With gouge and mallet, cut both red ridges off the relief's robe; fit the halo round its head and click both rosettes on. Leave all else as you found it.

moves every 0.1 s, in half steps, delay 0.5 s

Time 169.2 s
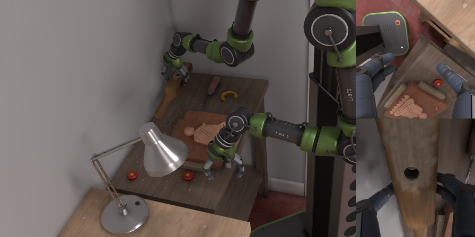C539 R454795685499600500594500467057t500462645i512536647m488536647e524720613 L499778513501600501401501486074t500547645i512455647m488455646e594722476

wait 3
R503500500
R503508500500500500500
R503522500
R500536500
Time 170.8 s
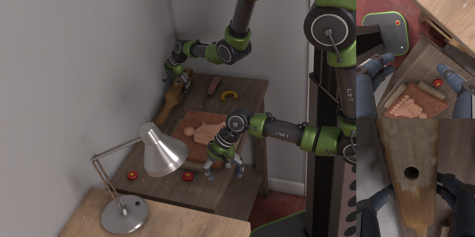C539 R454806685500600500594500467057t500462645i512536647m488536647e522719616 L499778513501600501401501486074t500547645i512455647m488455646e594722476

hold
hold
hold
Rt500515498i500488498m500487497
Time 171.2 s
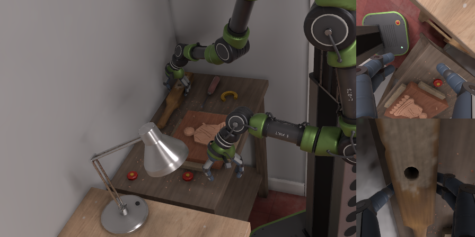C539 R454811685500600500594500467057t500462645i512536647m488536647e520718618 L499778513501600501401501486074t500547645i512455647m488455646e594722476

Rt500501500i500499500m500500501
Rt500499500i500502500m500502500
Rt500498500i500503500m500503500
R504496498t500497500i500503500m500503500
Rt500493500i500508500m500508500
Rt500484500i500515500m500515500
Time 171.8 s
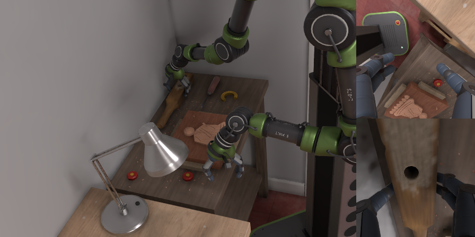C539 R454811685500600500594500467057t500462645i512536647m488536647e520718618 L499778512501600501401501486074t500547645i512455647m488455646e594722476

Rt500478500i500522499m500522499
Rt500483500i500518499
Rm500511499
Ri500504500
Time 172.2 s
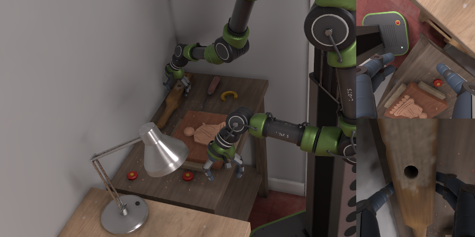C539 R454810685500600500594500467063t500459645i512539647m488539647e520718618 L499778512501600501401501486074t500547645i512455647m488455646e594722476

hold
hold
hold
R503492500
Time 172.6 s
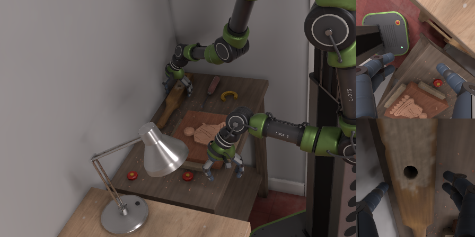C539 R454811685500600500594500467106t500437645i512561647m488560647e520718618 L499778513501600501401501486074t500547645i512455647m488455646e594722476

R502480501
R510464497500498500500
R523448494501494498500
R550444488500488497500
R581450481498480496500
R608462475496474495500
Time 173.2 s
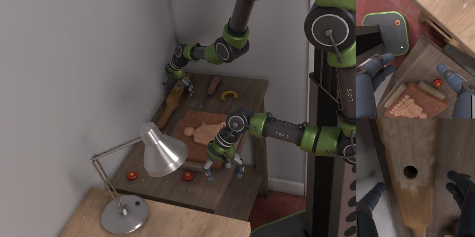C539 R454810685500600500594500467109t500436645i512563647m488563646e520718618 L499778512501600501401501486074t500547645i512455647m488455646e594722476

R628474470496468495500
R639482466495466497500
R646488463497464498500
R645490460498466499500
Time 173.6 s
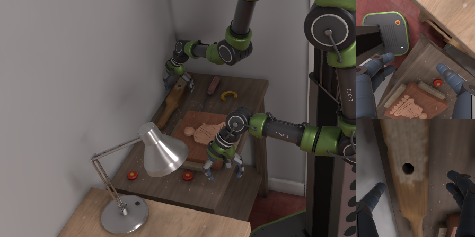C539 R458803684501600500595499470109t500436645i512563647m488563646e525721613 L499778512501600501401501486074t500547645i512455647m488455646e594722476

R646490459499468502500
R639488458500472503500
R629488459502474504500
R607488465503480502500
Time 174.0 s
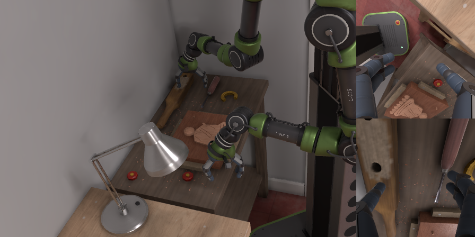C539 R477799680503600498599497486110t500436645i512563647m488563646e535724604 L499778512501600501401501486074t500547645i512455647m488455646e594722476

R581492471502484501500
R551494482
R529496491
hold
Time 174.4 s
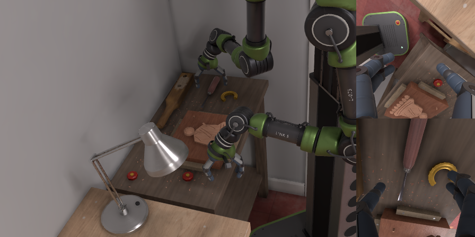C539 R500798675502600499600498503110t500436645i512563647m488563646e541725593 L499778512501600501401501486074t500547645i512455647m488455646e594722476

hold
hold
hold
hold
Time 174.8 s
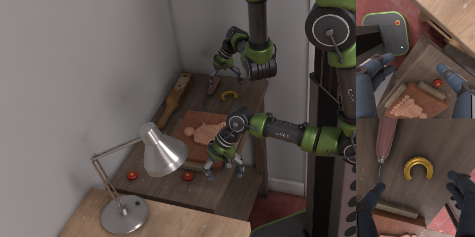C539 R512796671501600500599499512110t500436645i512563647m488563646e542725589 L499778512501600501401501486074t500547645i512455647m488455646e594722476

hold
R500504500
hold
R500504500
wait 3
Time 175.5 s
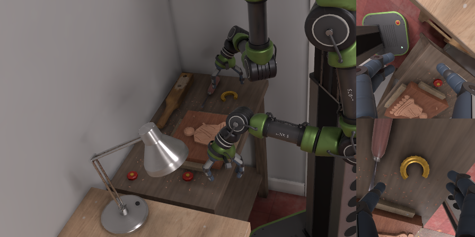C539 R513796670501600500599499512110t500436645i512563647m488563646e542725589 L499778512501600501401501486074t500547645i512455647m488455646e594722476

R501512498t500505500i500495500m500494500
R501526498502500501500i500490500
R501550498t500505500i500495500m500494500
R500568500t500505500i500495500m500494500
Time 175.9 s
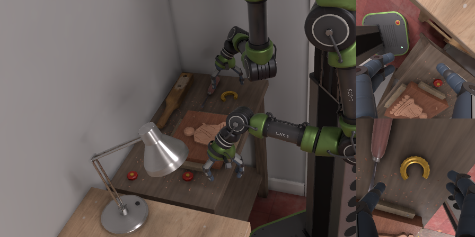C539 R513797671501600500599499512110t500436645i512563647m488563646e542725589 L499778512501600501401501486074t500547645i512455647m488455646e594722476

R500576500t500505500i500497500
R501572498
R501556498t500512501i500490501m500491501
R502538497t500504500i500497500m500497500
R501520498t500499500i500501500m500501500
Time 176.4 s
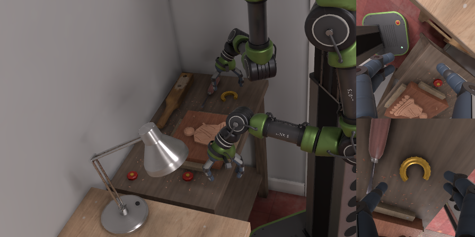C539 R513800670501600500599499512099t500441645i512556647m488557646e542725589 L499778512501600501401501486074t500547645i512455647m488455646e594722476

hold
R501504498500502500500m500503500
Rt500497500
Ri500503500
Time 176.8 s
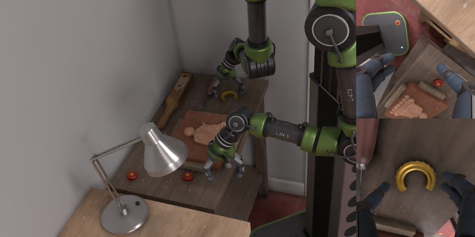C539 R513813670501600500599499512083t500450646i512550647m488550647e541725593 L499778512501600501401501486074t500547645i512455647m488455646e594722476

hold
Rt500503500i500497500m500496500
Rt500504500i500496500m500495500
Rt500505500
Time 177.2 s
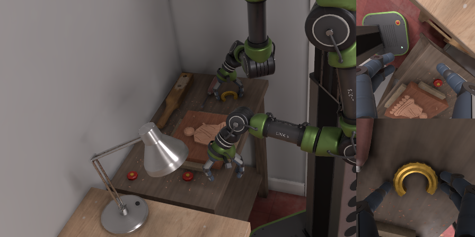C539 R513814670501600501599499511088t500447646i512551647m488552647e541725593 L499778512501600501401501486074t500547645i512455647m488455646e594722476

Rt500505500i500495500m500495500
Rt500505500i500495500m500494500
Rt500506500i500495500
Ri500495500m500494500
Rt500506500i500495500m500494500
Rt500506500i500494500
Rm500494500
Rt500501500i500494500m500499500
Rt500504500i500497500m500497500
Rt500510500i500494500m500493500
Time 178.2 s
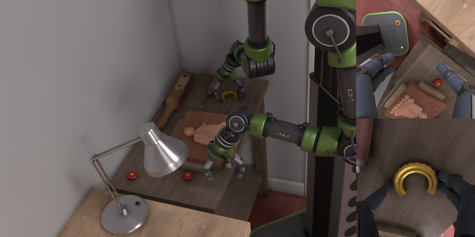C539 R513814670501600501599499511077t500452645i512546646m488546646e541725593 L499778512501600501401501486074t500547645i512455647m488455646e594722476

Rt500516499i500490500m500489500
Rt500517499i500488500m500488500
Ri500487499m500487499
Rt500516498
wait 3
R501490498
R501476498
R498448496500498500500
R492424490500494500500
R479414471499488502500
R464416448497480500500
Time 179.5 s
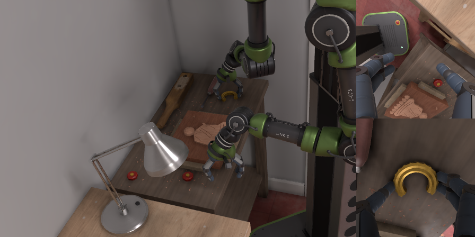C539 R513814670501600501599499511070t500456645i512543646m488543646e541725593 L499778512501600501401501486074t500547645i512455647m488455646e594722476

R444430424494470501500
R430444405494462501500
R421458390494454501500
R419466382494450501500
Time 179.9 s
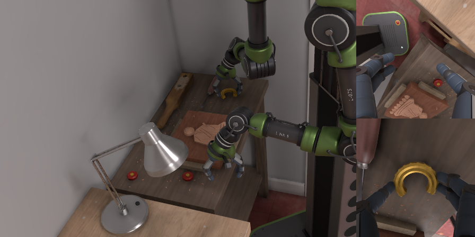C539 R512808670501600501599499512070t500456645i512543646m488543646e541725591 L499778513501600501401501486074t500547645i512455647m488455646e594722476

R420474378494446501500
R422478374496442502500
R426482372499440502500
R428486369499438502500
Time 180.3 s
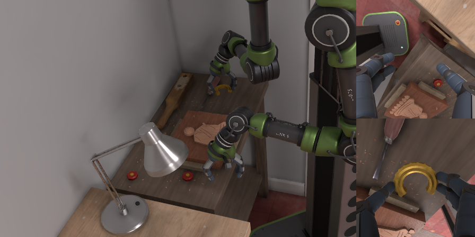C539 R503796658501600499596500528070t500456645i512543646m488543646e544724582 L499778512501600501401501486074t500547645i512455647m488455646e594722476

R432490367500436500500
R435494366500434503500
R442498374502438504500
R448500386502442504500
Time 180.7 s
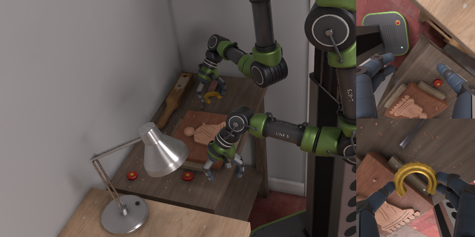C539 R492792642502600497586500551070t500456645i512543646m488543646e549724578 L499778512501600501401501486074t500547645i512455647m488455646e594722476

R461500409502454504500
R471500433502468504500
R483500461500482503500
hold
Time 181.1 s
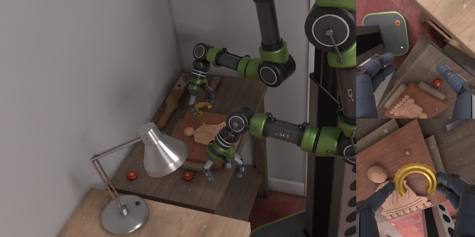C539 R482790621503600499564499577070t500456645i512543646m488543646e555723579 L499778512501600501401501486074t500547645i512455647m488455646e594722476

R497498493499496502500
hold
hold
hold
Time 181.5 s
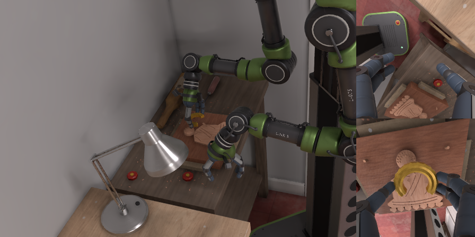C539 R475790606501600501541498591070t500456645i512543646m488543646e558723583 L499778512501600501401501486074t500547645i512455647m488455646e594722476

R484514506
R466532513500498500500
R459552517
R461562517
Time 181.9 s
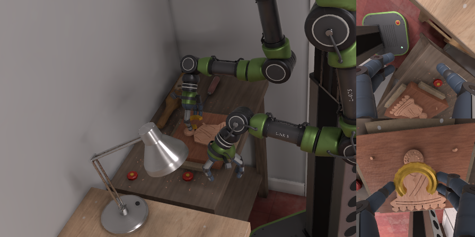C539 R473790603501600501537499593070t500456645i512543646m488543646e558723583 L499778512501600501401501486074t500547645i512455647m488455646e594722476

R476560510
R487550505
R497536500
R500524500
